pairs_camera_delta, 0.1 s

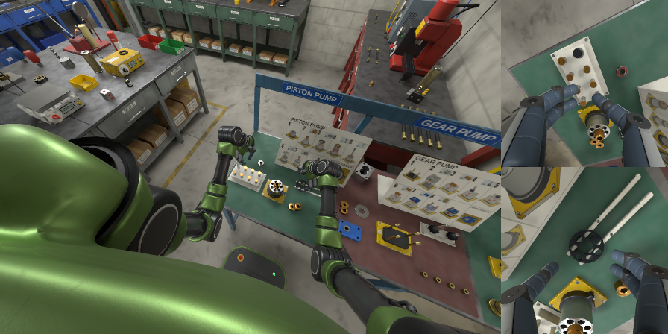R 288 76 906, -1 53 85, 40 78 -49, 75, tips 0 -47 145, 12 46 146, -12 45 147. L -22 -40 864, 0 54 84, 80 -51 32, 20, tips 0 19 145, 12 -18 146, -12 -18 146. Base. Camera 1700, 0 -53 -85

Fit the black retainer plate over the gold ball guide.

R: position x=+10 y=+2 z=+6 rotation rx=+0.3 ry=+1.7 rz=+1.8 grip=+1 thumb thumb_x=+0 thumb_y=-1 thumb_z=+0 index index_x=+0 index_y=+0 index_z=+0 middle middle_x=+0 middle_y=+0 middle_z=+0 | L: position x=+0 y=+0 z=+0 rotation rx=+0.0 ry=+0.0 rz=+0.0 grip=+1 thumb thumb_x=+0 thumb_y=+0 thumb_z=-1 index index_x=+0 index_y=-1 index_z=+0 middle middle_x=+0 middle_y=-1 middle_z=+0 | base forward=+0 left=+0 turn_left=+0.0
